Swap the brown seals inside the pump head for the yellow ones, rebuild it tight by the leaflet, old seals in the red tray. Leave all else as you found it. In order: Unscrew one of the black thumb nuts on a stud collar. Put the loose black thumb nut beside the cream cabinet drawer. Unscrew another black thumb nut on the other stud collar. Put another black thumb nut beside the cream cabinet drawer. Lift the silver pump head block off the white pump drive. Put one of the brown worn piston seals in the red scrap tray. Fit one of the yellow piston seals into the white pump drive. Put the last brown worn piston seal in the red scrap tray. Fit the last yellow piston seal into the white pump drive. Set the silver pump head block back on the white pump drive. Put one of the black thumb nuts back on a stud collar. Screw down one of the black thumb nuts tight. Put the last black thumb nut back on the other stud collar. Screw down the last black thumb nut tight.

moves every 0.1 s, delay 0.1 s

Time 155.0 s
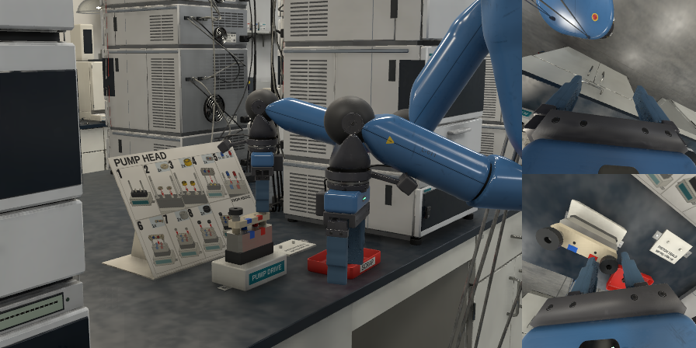C510 R502586630500600500500500600044e579540614 L534582503500600500464500407094e611548504

R500482500
R504477497500498500540
R510480492500496500540
R520491483500492500540
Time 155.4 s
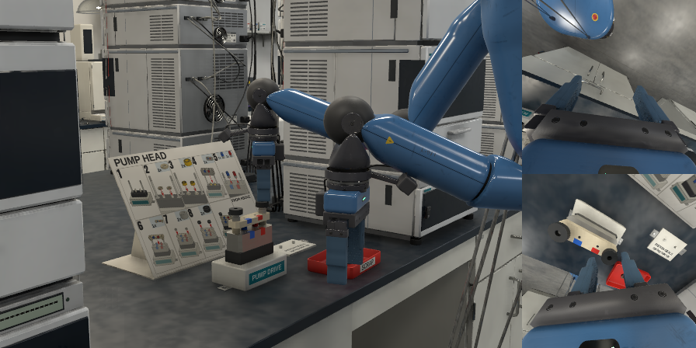C510 R503580630500600500499500600044e579540614 L534582504500600500464500407094e611548504

R532505475500488500540
R539514470500485500540
R541515468500484499530
R536512471500486499500
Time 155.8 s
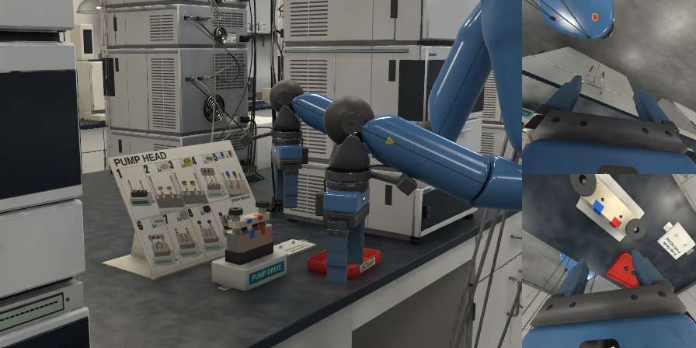C510 R517581618499600500479500598084e591546609 L534582503500600500464500407094e611548504

R526509479500489500500
R515505488499494500500
R506502495
hold
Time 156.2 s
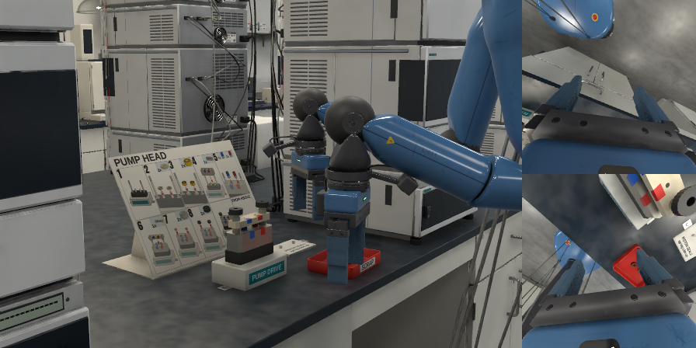C510 R527584610499600500466500594094e603550605 L534582503500600500464500407094e611548504

hold
hold
hold
hold
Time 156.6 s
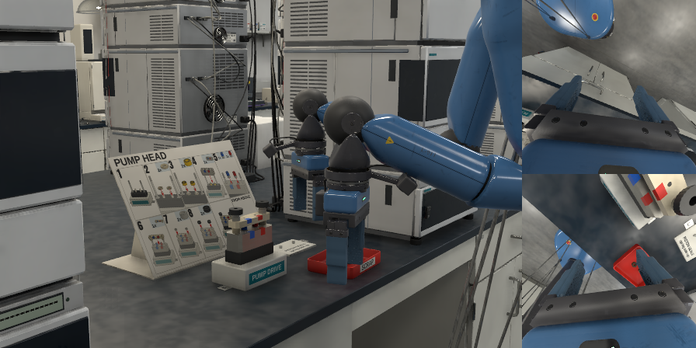C510 R527585610500600499466500594094e604550605 L534582504500600500464500407094e611548504

hold
hold
hold
hold
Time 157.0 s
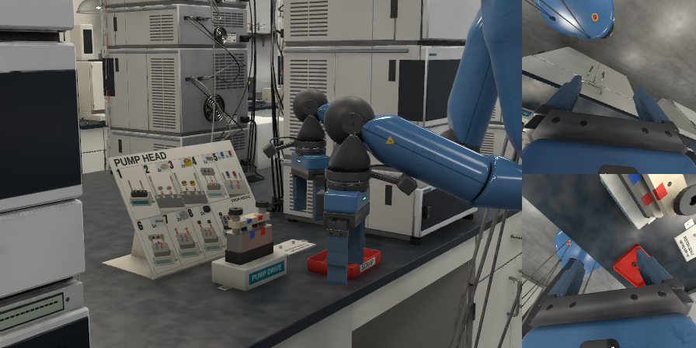C510 R528585610500600499466500594094e604550605 L534582503500600500464500407094e611548504

hold
hold
hold
hold
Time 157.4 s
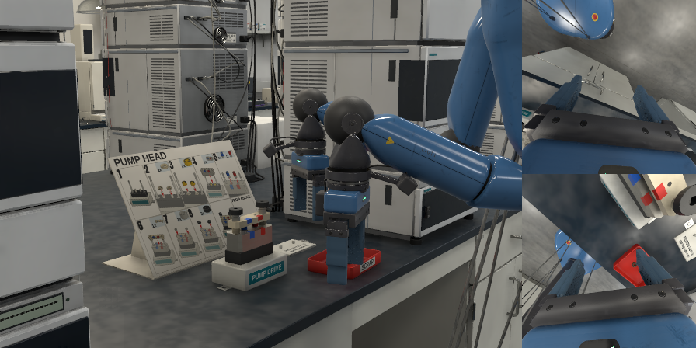C510 R527585610500600499466501594094e604550605 L534582503500600500464500407094e611548504

done
